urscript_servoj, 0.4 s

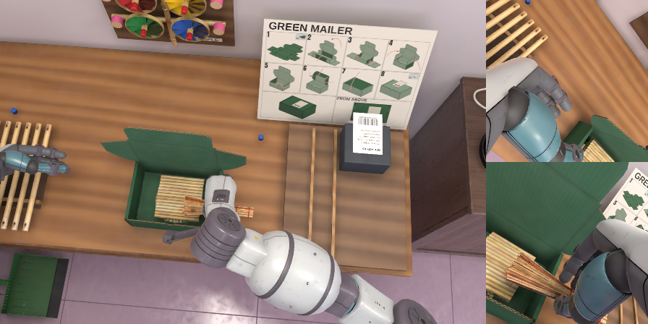R joints 58 18 -58 110 15 -101 64, 646 59 971, 0 0 -100, 100 -7 0, 20, tips 22 36 153, 29 77 155, 6 76 154. L joints 50 66 -33 91 91 -66 82, 719 424 1052, 10 -87 -48, -54 -45 71, 55, tips 21 -20 153, 30 -96 155, 6 -96 154. Torso joints 538. Base. Camera 372 -8 2100, 32 1 -95, 2 -100 0
servoj([1.0137, 0.3188, -1.0051, 1.9272, 0.2638, -1.7602, 1.1098]) # right
rq_move(211) # right
set_thumb([0.022, 0.036, 0.153]) # right
set_index([0.029, 0.077, 0.155]) # right
set_middle([0.006, 0.076, 0.154]) # right
servoj([0.8769, 1.1505, -0.5807, 1.5837, 1.5919, -1.1483, 1.4367]) # left
rq_move(137) # left
set_thumb([0.021, -0.020, 0.153]) # left
set_index([0.030, -0.096, 0.155]) # left
set_middle([0.006, -0.096, 0.154]) # left
set_torso([0.538])
set_base([0.000, 0.000, 0.0000])

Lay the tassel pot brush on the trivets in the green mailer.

servoj([1.0403, 0.1546, -1.0740, 1.7665, 0.1936, -1.7428, 1.1617]) # right
rq_move(243) # right
set_thumb([0.024, 0.049, 0.150]) # right
set_index([0.030, 0.069, 0.152]) # right
set_middle([0.006, 0.073, 0.153]) # right
rq_move(138) # left
set_base([0.000, 0.000, -0.0001])
